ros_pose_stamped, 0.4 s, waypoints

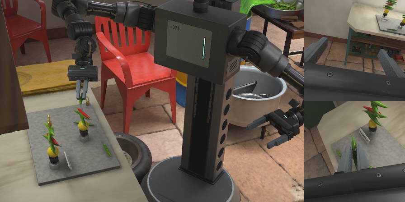R 601 -181 218, 66 46 -59, 58 -82 0, 11. L 396 458 195, 80 -52 -30, -55 -83 -5, 110. Camera 1588 829 1040, -70 -49 -52, -58 81 2
right_pose: {position: {x: 0.6013, y: -0.1814, z: 0.2184}, orientation: {x: -0.850, y: -0.271, z: -0.430, w: 0.136}}
right_gripper: {position: 0.0114}
left_pose: {position: {x: 0.3965, y: 0.4583, z: 0.1953}, orientation: {x: 0.767, y: -0.245, z: 0.572, w: 0.154}}
left_gripper: {position: 0.1100}

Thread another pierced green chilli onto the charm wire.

right_pose: {position: {x: 0.6009, y: -0.1815, z: 0.1760}, orientation: {x: -0.849, y: -0.275, z: -0.430, w: 0.138}}
right_gripper: {position: 0.0084}
left_pose: {position: {x: 0.3966, y: 0.4592, z: 0.1957}, orientation: {x: 0.767, y: -0.246, z: 0.572, w: 0.154}}
